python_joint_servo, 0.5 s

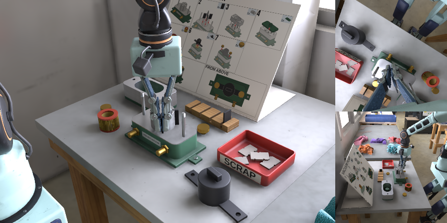R joints -66 28 -83 128 35 54 96, 380 -28 87, 1 0 -100, -71 71 0, 3. Torso joints 279. Camera -55 -538 513, 57 64 -51, 73 -68 -5
arm.servo_j([-1.150, 0.484, -1.446, 2.233, 0.617, 0.935, 1.681])
arm.gripper.move(0.003)
torso.move(0.279)

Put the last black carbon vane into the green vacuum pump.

arm.gripper.move(0.014)
